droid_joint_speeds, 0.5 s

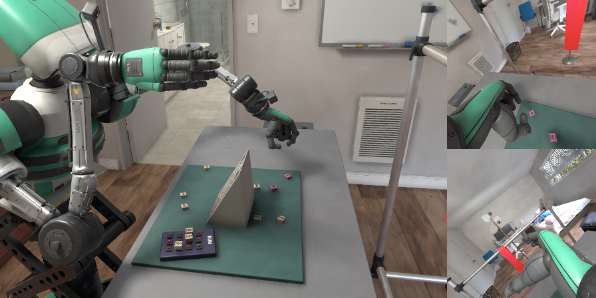R joints 64 2 -25 133 5 -90 99, 498 8 440, 55 83 -13, 84 -53 15, 96, tips 15 -12 123, 21 106 124, 4 106 125, -13 107 122, -28 104 102. L joints 124 65 -113 107 60 -78 107, 590 335 118, 19 -15 -97, -56 -83 2, 12, tips 18 -27 107, 17 -66 108, 6 -43 74, -10 -40 66, -21 -39 60. Torso joints 177. Camera 837 -592 575, -39 81 -43, 91 42 -4

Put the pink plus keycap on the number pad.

[0.02, -0.01, 0.00, 0.00, 0.00, -0.01, 0.00, 0.00, 0.000, 0.000, 0.000, 0.000, 0.000, 0.000, 0.000, 0.000, 0.000, 0.000, 0.000, 0.000, 0.000, 0.000, 0.000, -0.16, -0.08, -0.22, -0.12, -0.18, 0.28, 0.20, 0.87, 0.000, 0.000, 0.000, 0.000, 0.000, 0.000, 0.000, 0.000, 0.000, 0.000, 0.000, 0.000, 0.000, 0.000, 0.000, -0.004]
